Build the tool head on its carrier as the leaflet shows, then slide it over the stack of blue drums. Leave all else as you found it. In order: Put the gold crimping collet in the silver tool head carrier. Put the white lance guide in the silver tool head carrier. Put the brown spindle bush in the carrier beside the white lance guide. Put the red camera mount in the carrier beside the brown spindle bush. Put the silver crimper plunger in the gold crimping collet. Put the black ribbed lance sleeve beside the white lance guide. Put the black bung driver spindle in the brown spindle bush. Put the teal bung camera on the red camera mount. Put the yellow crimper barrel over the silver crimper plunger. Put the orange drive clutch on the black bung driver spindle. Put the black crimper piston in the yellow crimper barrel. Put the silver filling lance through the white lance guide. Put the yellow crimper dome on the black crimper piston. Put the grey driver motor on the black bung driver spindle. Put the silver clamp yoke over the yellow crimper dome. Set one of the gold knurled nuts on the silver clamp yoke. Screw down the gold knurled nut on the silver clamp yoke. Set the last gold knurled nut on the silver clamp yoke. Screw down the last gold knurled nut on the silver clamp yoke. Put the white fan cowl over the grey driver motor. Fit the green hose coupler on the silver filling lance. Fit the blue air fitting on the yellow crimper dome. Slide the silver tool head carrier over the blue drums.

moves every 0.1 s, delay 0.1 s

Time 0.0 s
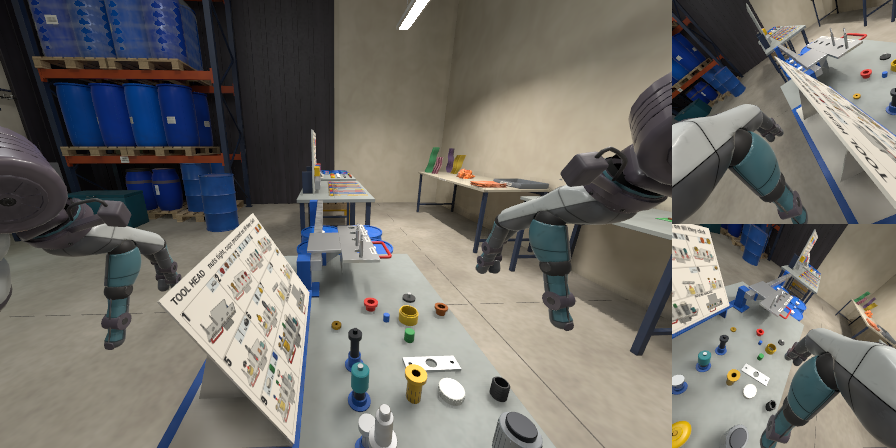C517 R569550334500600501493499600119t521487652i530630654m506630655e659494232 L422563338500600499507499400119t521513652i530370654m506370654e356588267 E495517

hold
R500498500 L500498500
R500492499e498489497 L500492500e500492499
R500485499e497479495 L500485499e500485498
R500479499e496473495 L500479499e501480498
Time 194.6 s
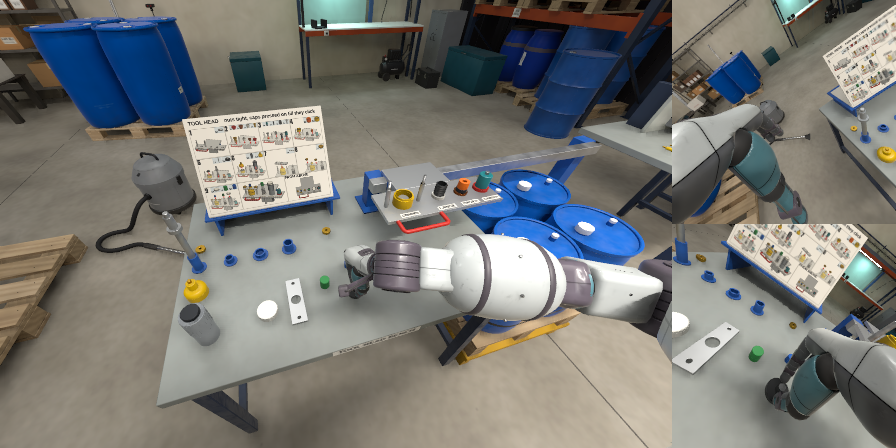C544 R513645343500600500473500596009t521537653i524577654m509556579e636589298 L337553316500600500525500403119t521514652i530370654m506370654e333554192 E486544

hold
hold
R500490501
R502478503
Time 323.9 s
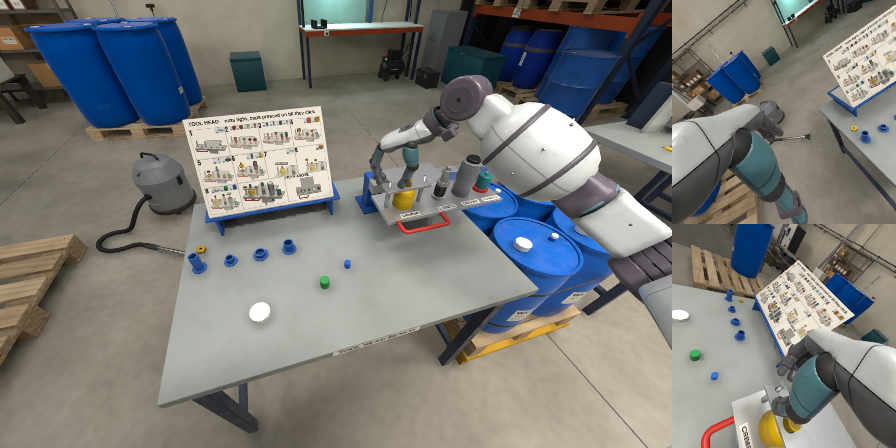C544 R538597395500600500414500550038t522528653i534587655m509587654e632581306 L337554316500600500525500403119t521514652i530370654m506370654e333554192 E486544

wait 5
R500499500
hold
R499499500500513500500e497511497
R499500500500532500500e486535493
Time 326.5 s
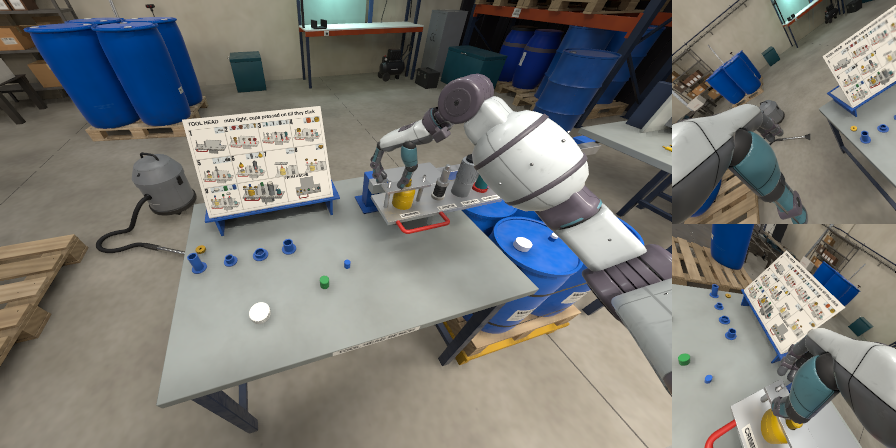C544 R538596395501600501417500555038t522528653i534587655m509587654e627591306 L337553316500600500525500403119t521514652i530370654m506370654e333554192 E486544

hold
hold
Rt500503500i500498500m500499500
R500500500t500506500i500495500m500496500
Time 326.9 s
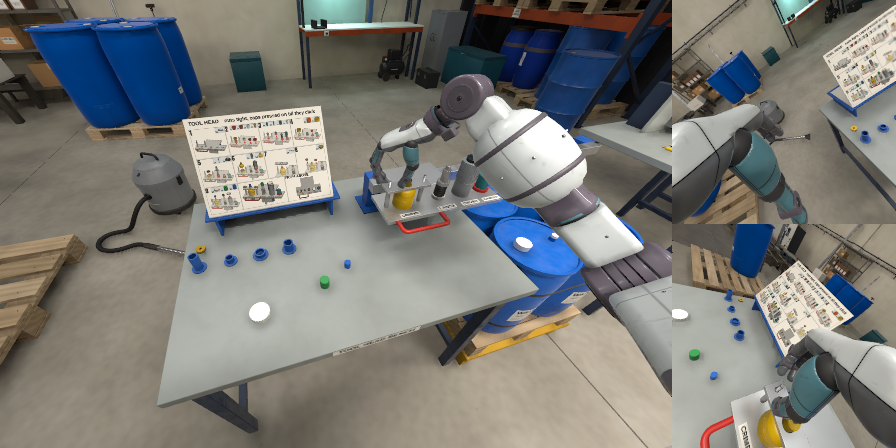C544 R538596395500600501414500550038t522529653i534587655m509587654e626590307 L337553316500600500525500403119t521514652i530370654m506370654e333554192 E486544

Rt500506500i500494500m500495500
Rt500505500i500494500m500495500
Rt500504500i500494500m500495500
Rt500504500i500494500m500495500
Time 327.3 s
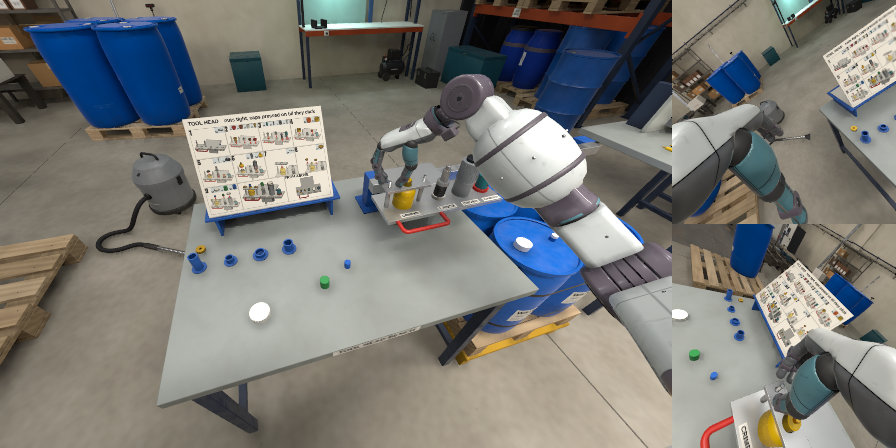C544 R538596395500600500414500550024t522536653i534579655m509581654e626590307 L337553316500600500525500403119t521514652i530370654m506370654e333554192 E486544

Rt500504500i500494500m500495500
Rt500505500i500494500m500495500
Rt499505500i500494500m500495500
Rt499505500i500494500m500495500
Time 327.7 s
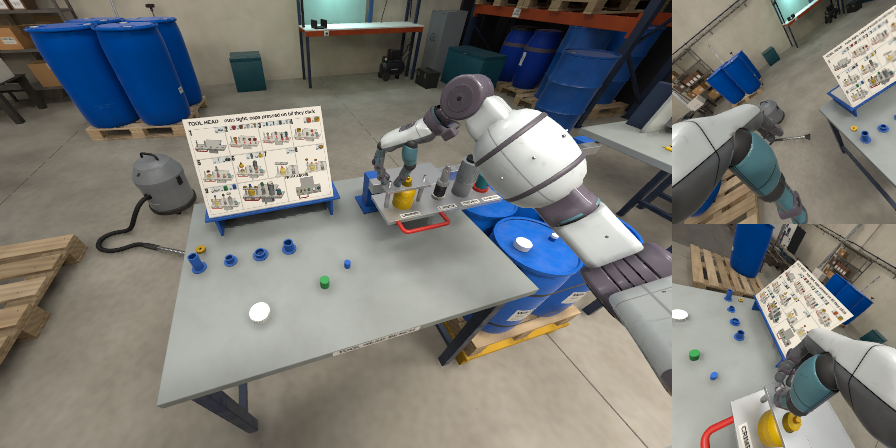C544 R538596395500600500414500550013t522541653i534572655m509575655e626590307 L337553316500600500525500403119t521514652i530370654m506370654e333554192 E486544

Rt500505500i500494500m500495500
Rt500505500i500495500m500495500
Rt500505500m500495500
Rt500501500i500498499m500495500
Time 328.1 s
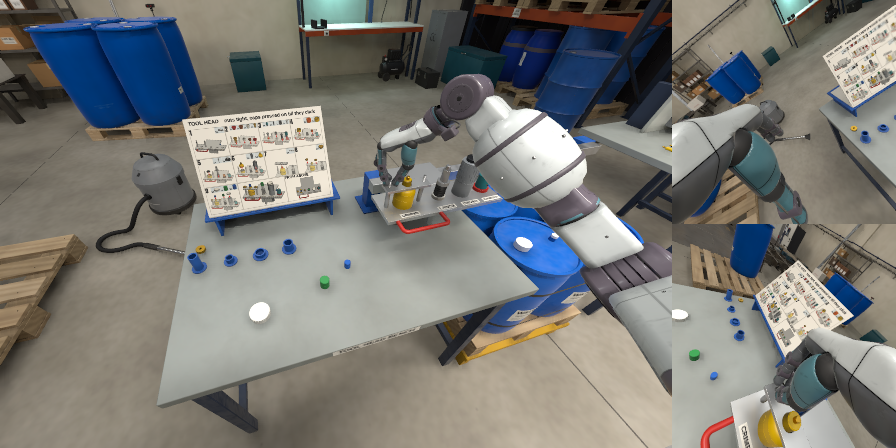C544 R538596395500600500414500550002t521546654i534566655m509569655e626590307 L337553316500600500525500403119t521514652i530370654m506370654e333554192 E486544

Rt501508497i499494498m500497498
Rt502517493i498490496m499495496
Rt503526489i496486494m499492494
Rt504528488i496486494m499491495
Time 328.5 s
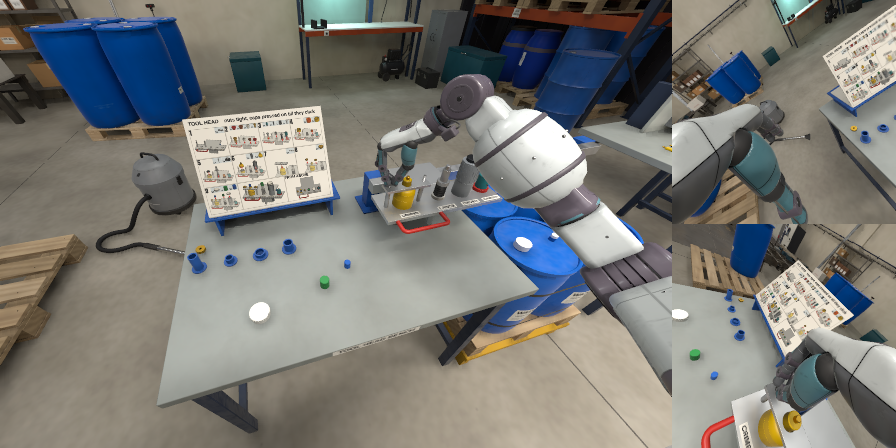C544 R538596395500600500414500550000t521549652i534563654m509563652e626590307 L337553316500600500525500403119t521514652i530370654m506370654e333554192 E486544

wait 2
Rt505525489
hold
Rt504517493i500500499m500498499
Rt502497499i503517504m500512502
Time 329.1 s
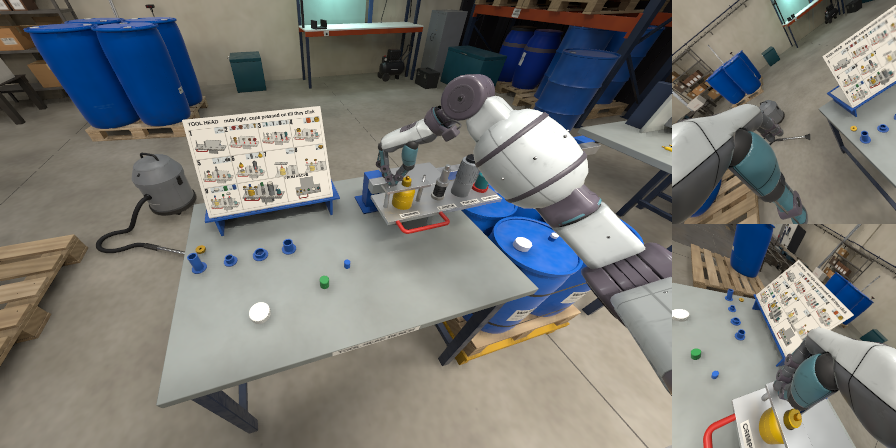C544 R539596395500600500414500550000t520552652i532555651m509562651e627590307 L337553316500600500525500403119t521514652i530370654m506370654e333554192 E486544

Rt501480502i503526505m501520503
Rt502478502i502530504
Rt501481502i502525503m500514502
Ri499512500
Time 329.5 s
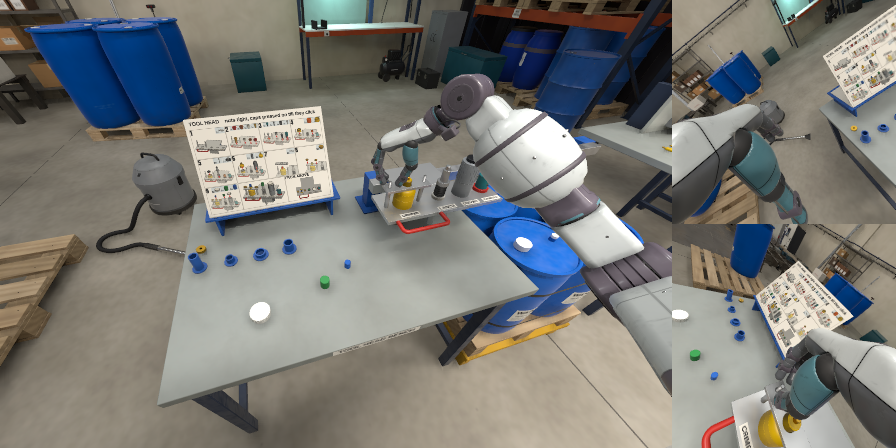C544 R538596395500600500414500550027t521534653i534581655m509581654e627590307 L337553316500600500525500403119t521514652i530370654m506370654e333554192 E486544

Rt500497500i499504500
hold
hold
hold
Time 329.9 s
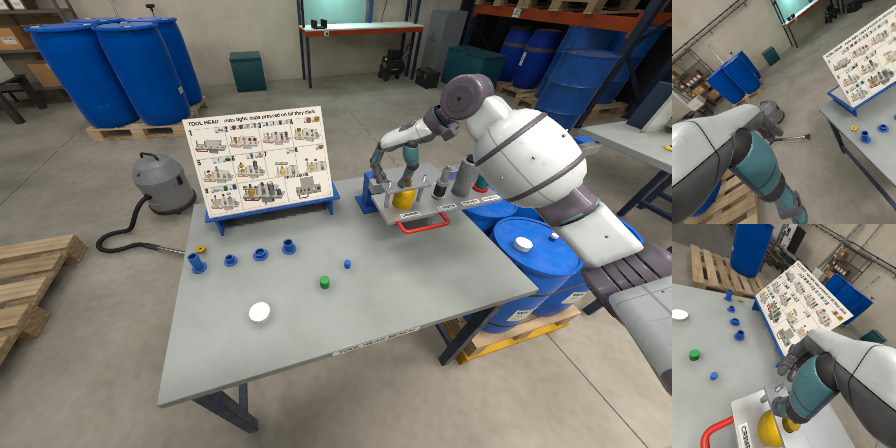C544 R538596395500600500414500550038t521529653i533587655m509587655e626590307 L337553316500600500525500403119t521514652i530370654m506370654e333554192 E486544

hold
hold
hold
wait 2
R500499500499501500500
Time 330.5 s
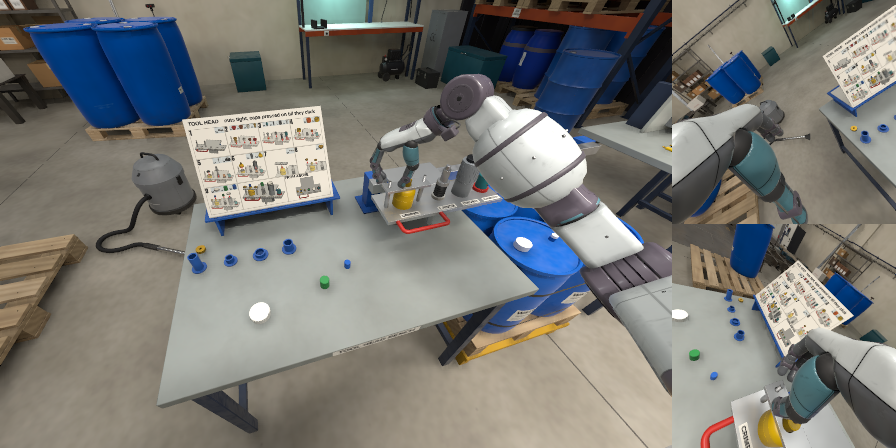C544 R538596395500600500414500550038t521529653i533587655m509587655e626590307 L337553316500600500525500403119t521514652i530370654m506370654e333554192 E486544

R500499500499516500500e501505496
R500500500500536500500e499514492
R499501499500547500500
R499500499500550499500
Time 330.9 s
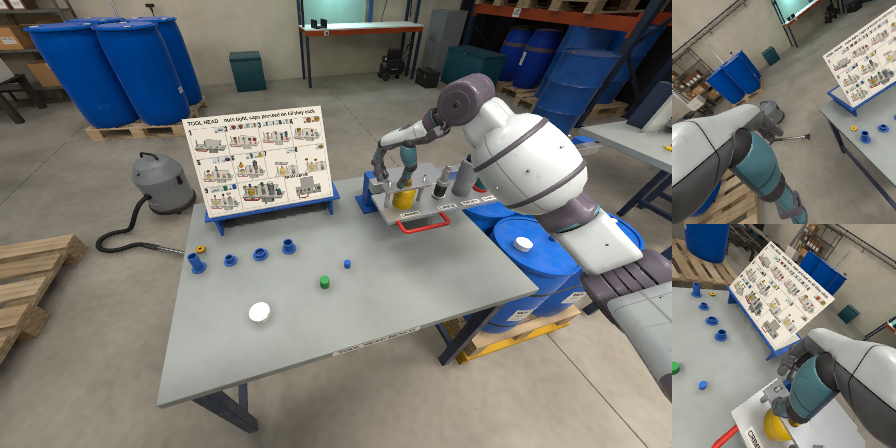C544 R538596395500600499436501577038t521529653i533587655m509587655e626593305 L337553316500600500525500403119t521514652i530370654m506370654e333554192 E486544

R500499500501537499500
R499500500
R500500500501504499500
hold
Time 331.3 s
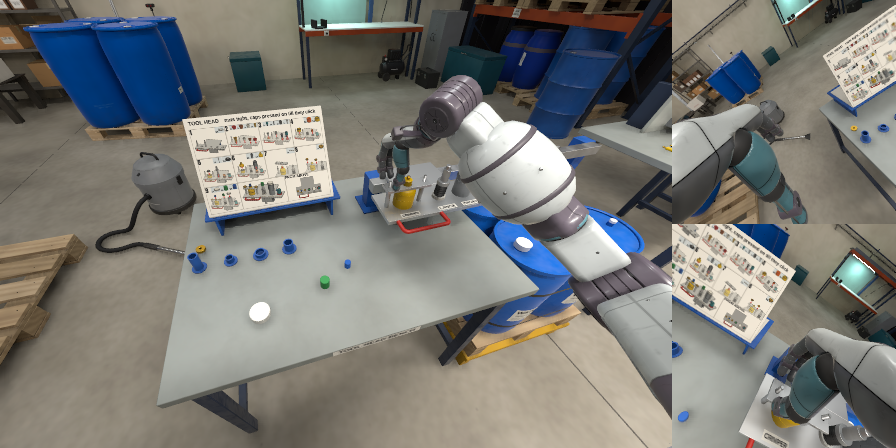C544 R538596395500600500473500596038t521529653i533587655m509587655e624596305 L337553316500600500525500403119t521514652i530370654m506370654e333554192 E486544

hold
hold
hold
hold
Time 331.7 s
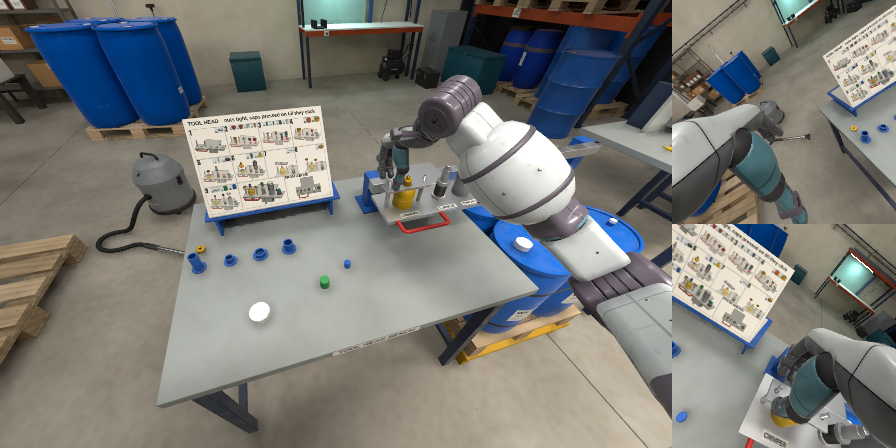C544 R538596395500600500473500596038t521529653i533587655m509587655e623596306 L337553316500600500525500403119t521514652i530370654m506370654e333554192 E486544

R500500500500496500500
R500500500500478500500
R500500500500460500500
R501500500500452501500e504493500
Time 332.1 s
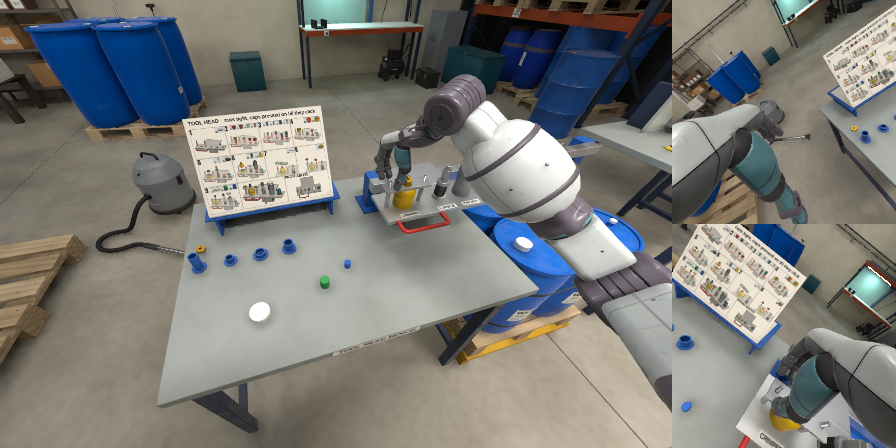C544 R538596395501600500453500588038t522529653i533587655m509587655e625595305 L337553316500600500525500403119t521514652i530370654m506370654e333554192 E486544

R501500501500452501500
R500499501500468502500
R499499501
hold
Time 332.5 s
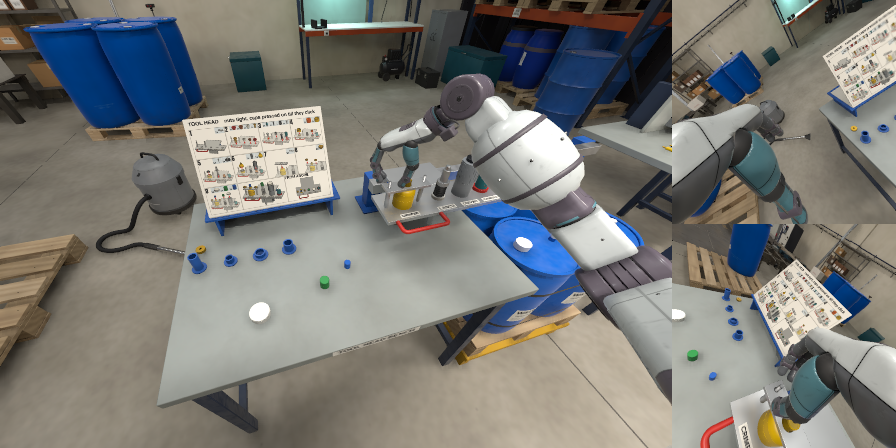C544 R538596395500600501414500550038t521529653i533587655m509587655e625592306 L337554316500600500525500403119t521514652i530370654m506370654e333554191 E486544

hold
Rt500503500i500499500m500498500
Rt500506500i500495500m500494500
Rt500506500
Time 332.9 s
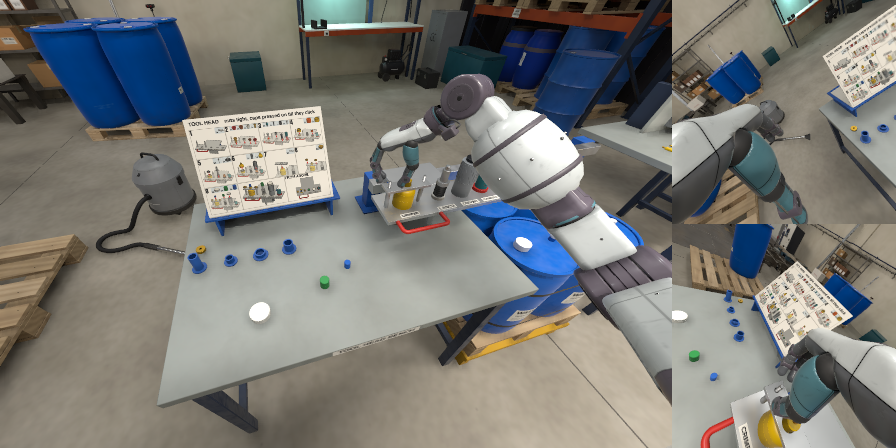C544 R538596395500600500414499551036t522530653i533587655m509586655e625592307 L337554316500600500525500403119t521514652i530370654m506370654e333554192 E486544

Rt500505500i500495500m500494500
Rt500504500i500495500m500494500
Rt500504500i500495500m500494500
Rt500504500i500495500m500494500
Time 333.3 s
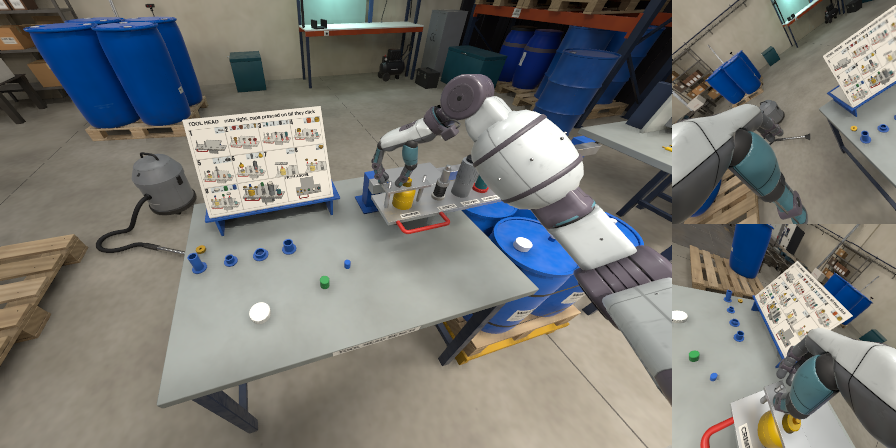C544 R538596395500600500414499551020t522537653i533579655m509577655e625593307 L337554316500600500525500403119t521514652i530370654m506370654e333554192 E486544

Rt500504500i500495500m500494500
Rt499504500i500495500m500494500
Rt499505500i500495500m500494500
Rt500505500i500495500m500494500
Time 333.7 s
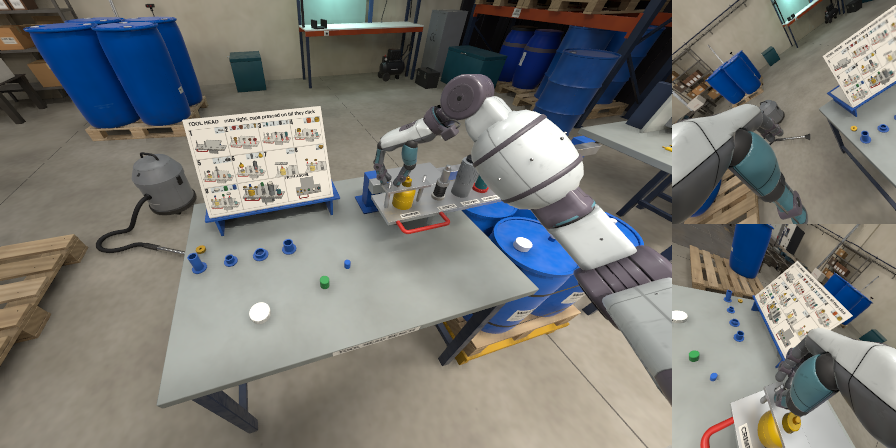C544 R538596395500600500414499551009t521542653i533573655m509569655e625592307 L337554316500600500525500403119t521514652i530370654m506370654e333554192 E486544

Rt500505500i500495500m500495499
Rt500505500i500494500
Rt500503500i500494500
Rt501506498i500498499m500497499
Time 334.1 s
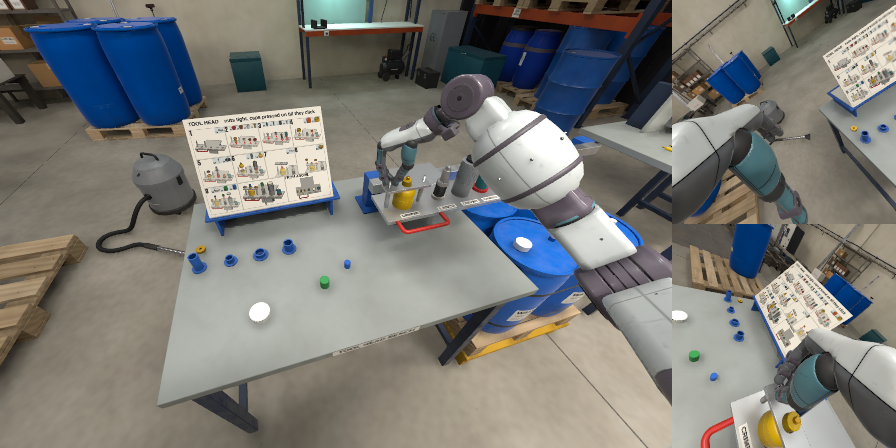C544 R538596395500600500414499551000t521546654i533567655m509564654e625592307 L337554316500600500525500403119t521514652i530370654m506370654e333554192 E486544

Rt502517493i498494496m499492496
Rt503527488i497490494m499488493
Rt503528488i497489495m499489494
Ri498488495
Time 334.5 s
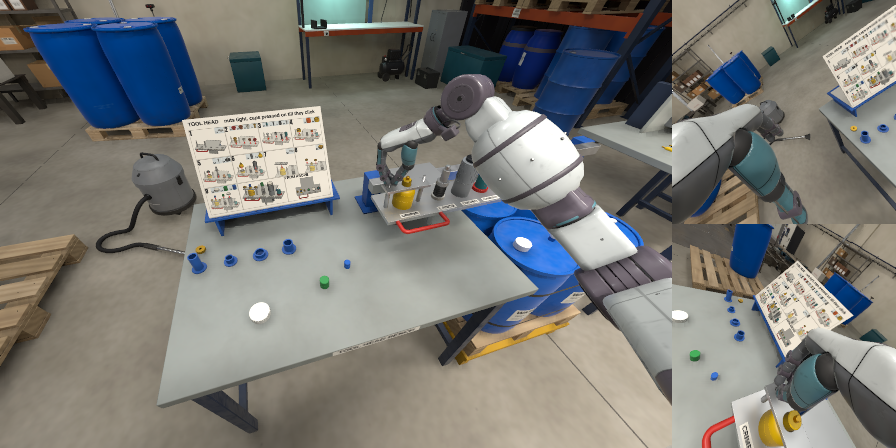C544 R538596395500600500414500551000t522550652i533565653m509560652e625593307 L337554316500600500525500403119t521514652i530370654m506370654e333554192 E486544

hold
Rt502515493i500500499m498500498
Rt500494500i501514503m500513502
Rt499478502i502518503m500525504
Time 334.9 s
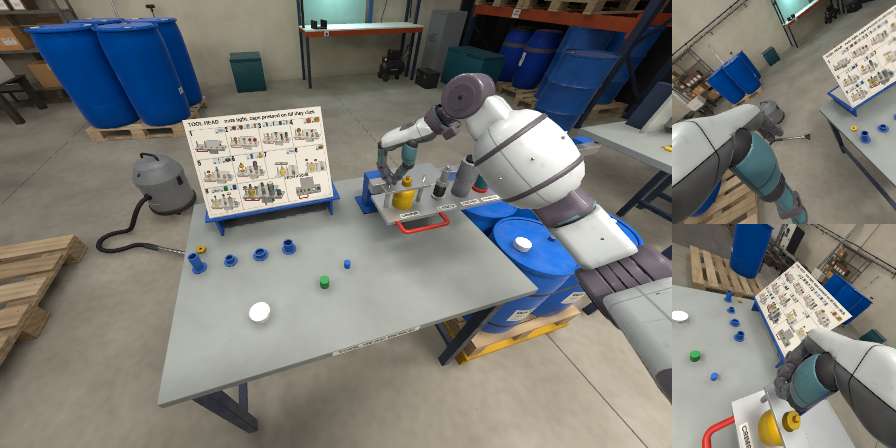C544 R538596395500600500414500551000t523552651i532561651m509559651e625592307 L337554316500600500525500403119t521514652i530370654m506370654e333554192 E486544

Rt498475503i502522503m501524504
Rt499480502i500516501m500517502
Rt500493500
Rt500499500
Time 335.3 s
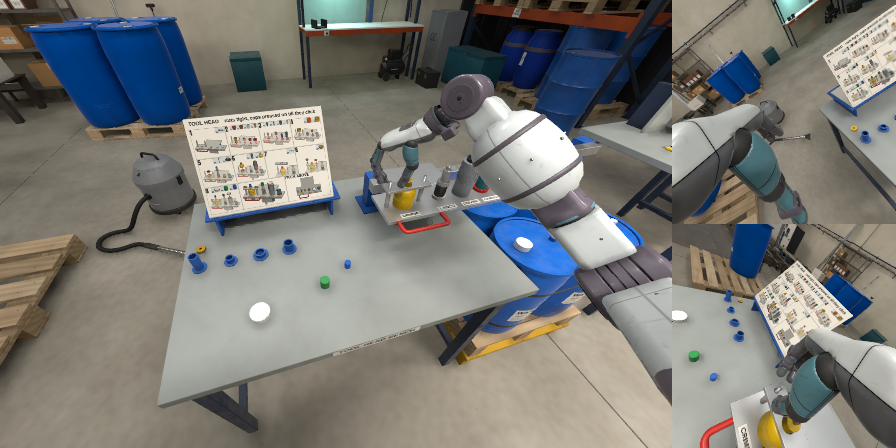C544 R538596395500600500414500551039t521527654i533587655m510586655e625592307 L337554316500600500525500403119t521514652i530370654m506370654e333554192 E486544

Rt500501500
Rt500501500
hold
hold
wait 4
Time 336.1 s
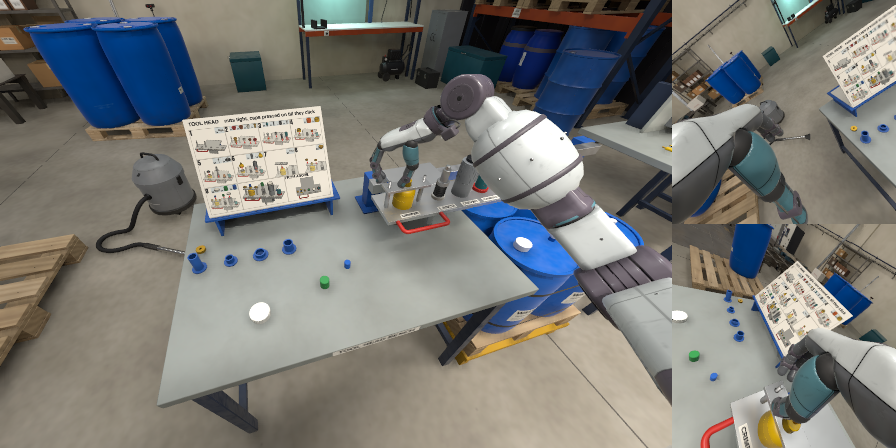C544 R538596395500600500414499551039t522528654i533588655m509587655e625593307 L337554316500600500525500403119t521514652i530370654m506370654e333554192 E486544

R500499500500502499500
R500499500499518499500
R500500500499537500500
R500501499500547500500
R500500499501548500500
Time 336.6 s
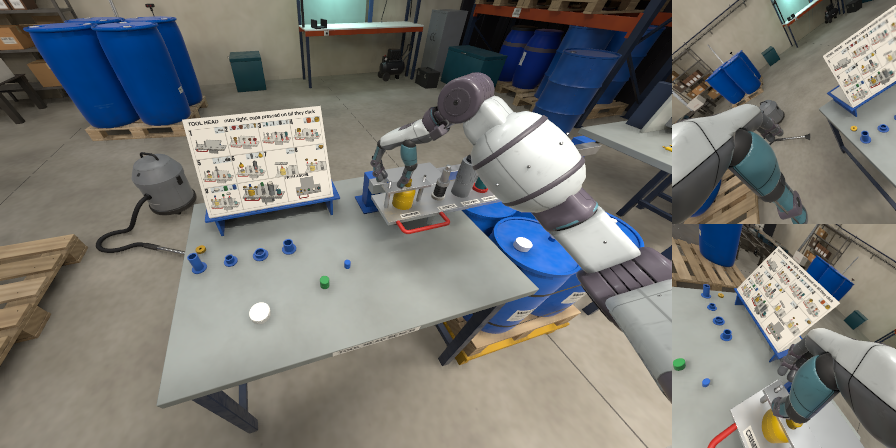C544 R538596395500600499430501572039t522528654i533588655m509587655e626593305 L337554316500600500525500403119t521514652i530370654m506370654e333554192 E486544

R499499500501535500500
hold
R499500500501503499500
hold
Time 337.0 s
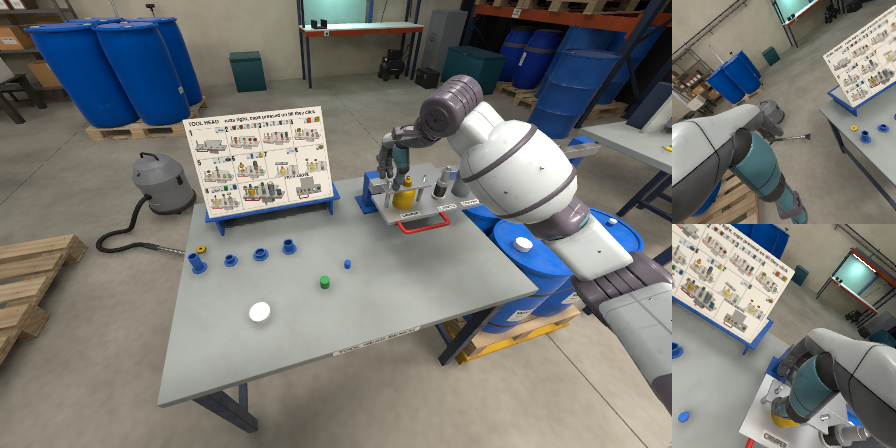C544 R538596395499600500473500596039t522528654i533588655m509587655e624595306 L337554316500600500525500403119t521514652i530370654m506370654e333554192 E486544

hold
hold
hold
hold
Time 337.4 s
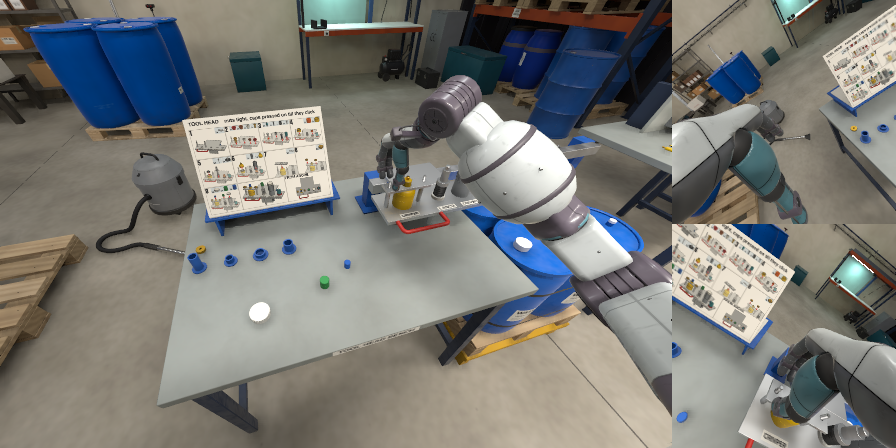C544 R538596395500600500473500596039t522528654i533588655m509587655e624595306 L337554316500600500525500403119t521514652i530370654m506370654e333554192 E486544

R500500500500497500500
R501500500500479500500
R501501500500460500500
R501500500500451500500e504493501
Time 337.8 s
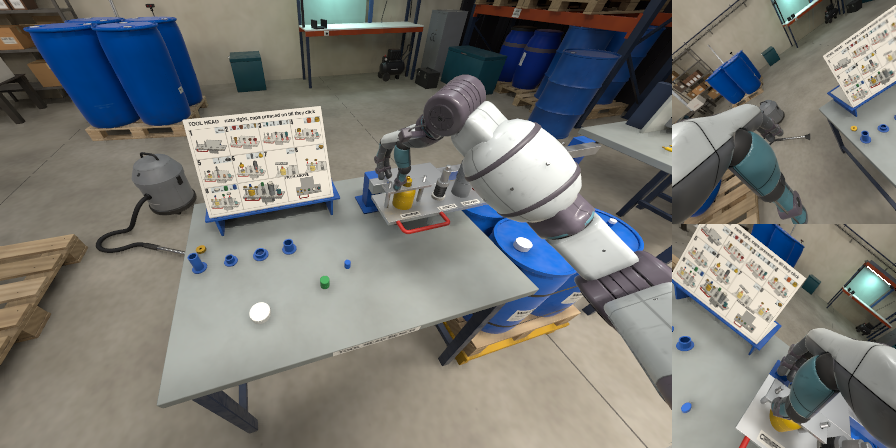C544 R538596395501600500445500584039t522528654i533588655m509587655e627593305 L337554316500600500525500403119t521514652i530370654m506370654e333554192 E486544

R501499501500452501500
R500499501500469502500
R500499501499488501500
hold
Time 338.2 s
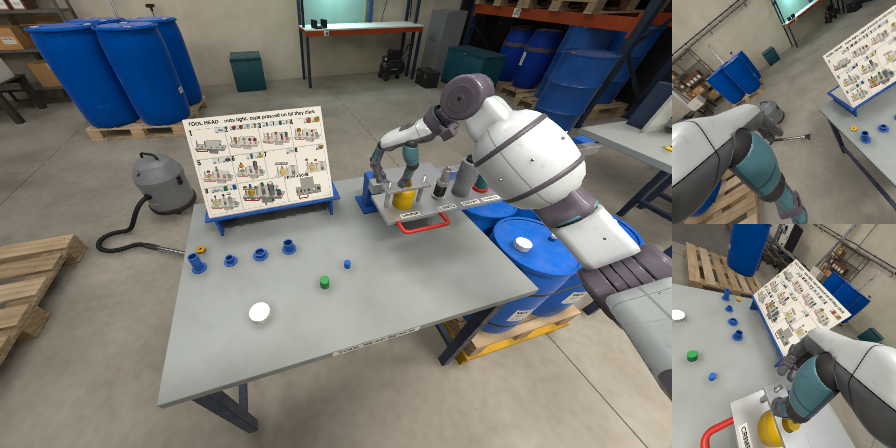C544 R538596395500600500414500550039t522528654i533588655m509587655e625592307 L337554316500600500525500403119t521514652i530370654m506370654e333554191 E486544

hold
Rt500502500i500498500m500497500
R500501500t500506500i500495500m500494500
Rm500494500
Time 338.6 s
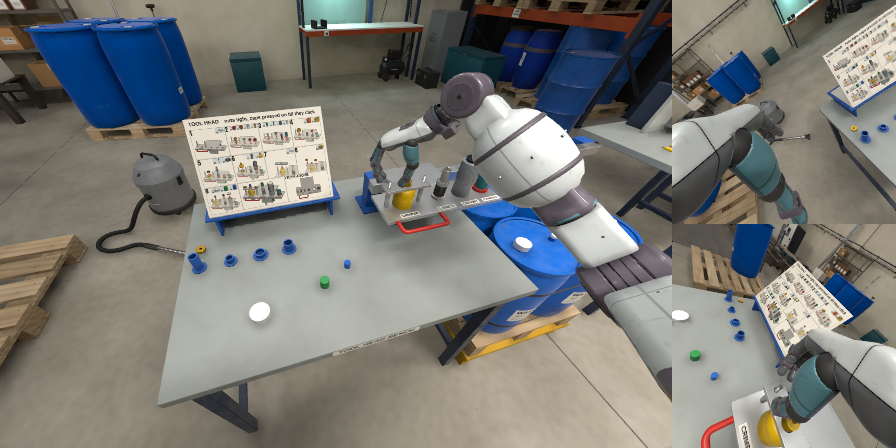C544 R538596395500600500414500550034t522531654i533585655m509584655e625591307 L337554316500600500525500403119t521514652i530370654m506370654e333554192 E486544

Rt500505500i500495500m500494500
Rt500505500i500495500m500494500
Rt500505500i500495500m500494500
Rt499505500i500495500m500494500
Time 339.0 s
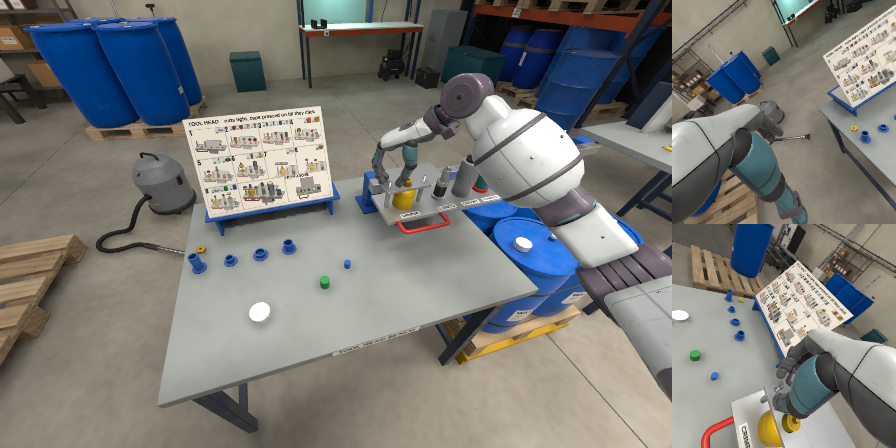C544 R538596395500600500414500550022t522536654i533580655m509578655e625592307 L337554316500600500525500403119t521514652i530370654m506370654e333554192 E486544

Rt499505500i500495500m500494500
Rt500505500i500495500m500494500
Rt500505500i500494500m500493500
Rt500506500i500494500m500493500
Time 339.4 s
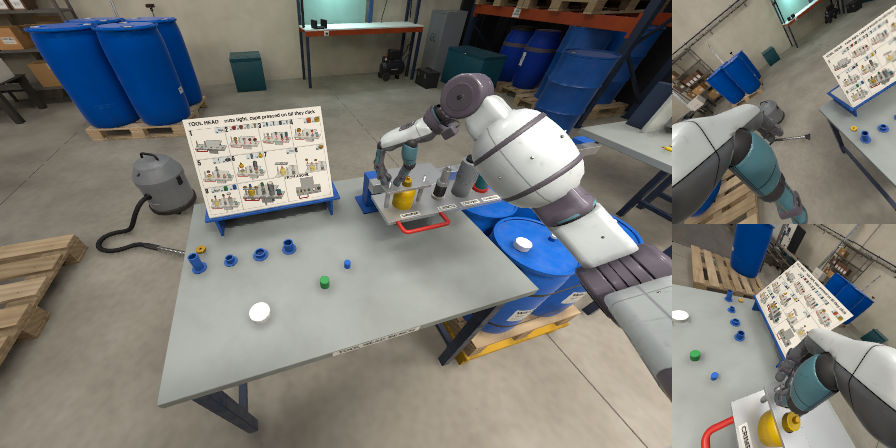C544 R538596395500600500414500550009t521543654i533574655m509570655e625592307 L337554316500600500525500403119t521514652i530370654m506370654e333554192 E486544

Rt500506500i500494500m500495499
Rt500506500i500494500
Rt500503499i500498499m499498499
Rt501513495i499495497m499494497
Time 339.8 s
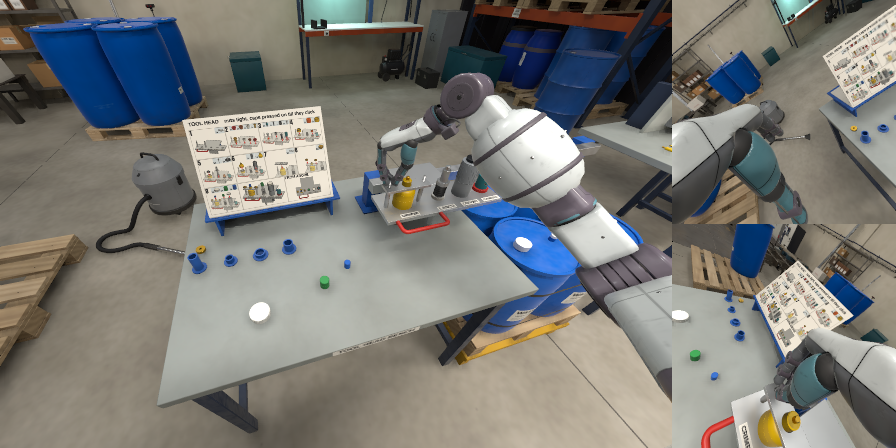C544 R538596395500600500414500550000t521547654i534567655m509564654e625592307 L337554316500600500525500403119t521514652i530370654m506370654e333554192 E486544

Rt503523490i498490495m498489494
Rt504529487i497487495m498487493
Ri497489495m499489494
Rt502516493i499499499m501498498
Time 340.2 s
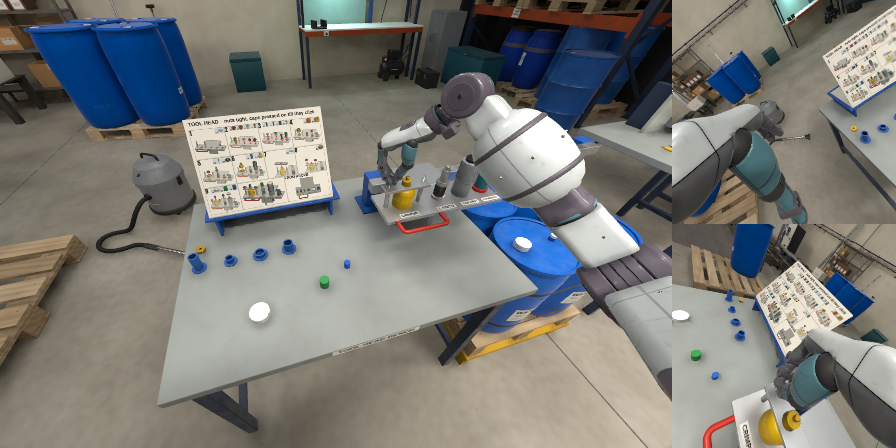C544 R538595395500600500414500550000t522554651i532561652m506557651e625591307 L337554317500600500525500403119t521514652i530370654m506370654e333554192 E486544

Rt500492500i501510501m501513502
Rt499478503i503523503m501523504
Rt498475503i501518502m501527504
Rt499478502i500516501m501518501
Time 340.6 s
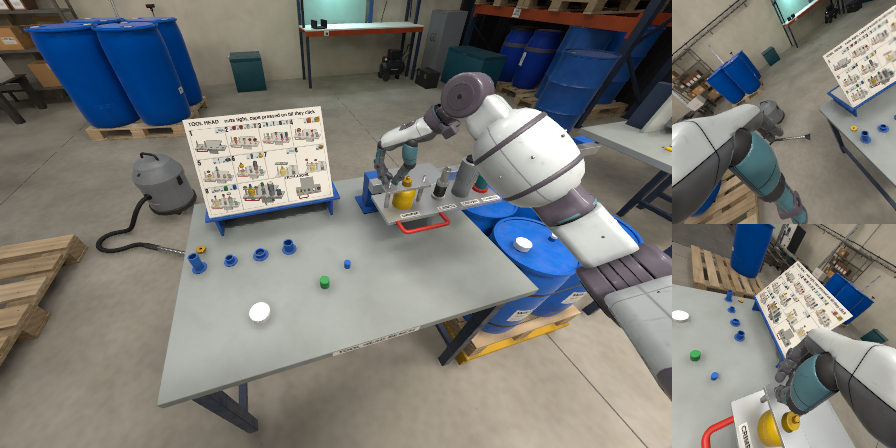C544 R538596395500600500414500550014t522541653i534578655m508575654e625591307 L337554316500600500525500403119t521514652i530370654m506370654e333554192 E486544

Rt500491500i499507500
Rt500498500i500504500
hold
hold
hold
